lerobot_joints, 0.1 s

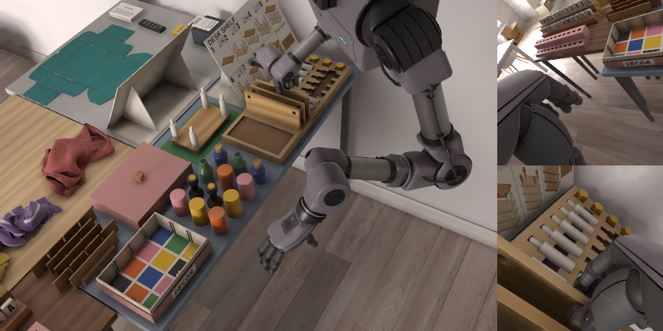R joints -43 19 102 1 -84 153, 47 -442 109, 11 8 -99, -79 -59 -14, 4, tips 14 38 124, 21 58 125, 5 58 125, -11 40 63, -27 38 57. L joints -22 12 136 8 -80 0, 333 301 322, -6 7 -100, -99 13 7, 96, tips 15 12 123, 26 -105 124, 5 -106 125, -16 -106 122, -40 -102 103. Torso joints 726. Base. Camera 564 931 1377, -17 -65 -75, -93 35 -9
{"right_j1.pos": -43.2, "right_j2.pos": 19.1, "right_j3.pos": 101.8, "right_j4.pos": 1.1, "right_j5.pos": -83.6, "right_j6.pos": 152.8, "right_grip.pos": 5, "right_thumb_x.pos": 14.3, "right_thumb_y.pos": 38.2, "right_thumb_z.pos": 123.9, "right_index_x.pos": 21.4, "right_index_y.pos": 57.5, "right_index_z.pos": 125.1, "right_middle_x.pos": 5.0, "right_middle_y.pos": 57.7, "right_middle_z.pos": 124.6, "right_ring_x.pos": -11.4, "right_ring_y.pos": 40.1, "right_ring_z.pos": 63.5, "right_little_x.pos": -27.1, "right_little_y.pos": 37.7, "right_little_z.pos": 57.3, "left_j1.pos": -21.9, "left_j2.pos": 12.2, "left_j3.pos": 136.1, "left_j4.pos": 8.2, "left_j5.pos": -80.3, "left_j6.pos": 0.3, "left_grip.pos": 100, "left_thumb_x.pos": 15.0, "left_thumb_y.pos": 12.0, "left_thumb_z.pos": 123.1, "left_index_x.pos": 25.9, "left_index_y.pos": -105.4, "left_index_z.pos": 124.4, "left_middle_x.pos": 5.0, "left_middle_y.pos": -106.2, "left_middle_z.pos": 125.3, "left_ring_x.pos": -16.1, "left_ring_y.pos": -106.3, "left_ring_z.pos": 121.7, "left_little_x.pos": -39.7, "left_little_y.pos": -102.0, "left_little_z.pos": 103.2, "t1.pos": 726.3, "forward.pos": 0.0, "left.pos": 0.0, "turn_left.pos": 0.0}

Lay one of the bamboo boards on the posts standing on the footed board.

{"right_j1.pos": -43.3, "right_j2.pos": 19.2, "right_j3.pos": 102.3, "right_j4.pos": 1.2, "right_j5.pos": -83.9, "right_j6.pos": 152.9, "right_grip.pos": 0, "right_thumb_x.pos": 19.6, "right_thumb_y.pos": 70.5, "right_thumb_z.pos": 107.1, "right_index_x.pos": 20.4, "right_index_y.pos": 39.8, "right_index_z.pos": 117.9, "right_middle_x.pos": 5.0, "right_middle_y.pos": 42.8, "right_middle_z.pos": 117.2, "right_ring_x.pos": -11.4, "right_ring_y.pos": 40.1, "right_ring_z.pos": 60.5, "right_little_x.pos": -27.1, "right_little_y.pos": 37.7, "right_little_z.pos": 55.5, "left_j1.pos": -21.8, "left_j2.pos": 12.2, "left_j3.pos": 136.1, "left_j4.pos": 8.2, "left_j5.pos": -80.3, "left_j6.pos": 0.3, "left_grip.pos": 100, "left_thumb_x.pos": 15.0, "left_thumb_y.pos": 11.9, "left_thumb_z.pos": 123.1, "left_index_x.pos": 25.9, "left_index_y.pos": -105.4, "left_index_z.pos": 124.4, "left_middle_x.pos": 5.0, "left_middle_y.pos": -106.2, "left_middle_z.pos": 125.3, "left_ring_x.pos": -16.1, "left_ring_y.pos": -106.3, "left_ring_z.pos": 121.7, "left_little_x.pos": -39.7, "left_little_y.pos": -102.0, "left_little_z.pos": 103.2, "t1.pos": 726.4, "forward.pos": 0.0, "left.pos": -0.1, "turn_left.pos": 0.0}
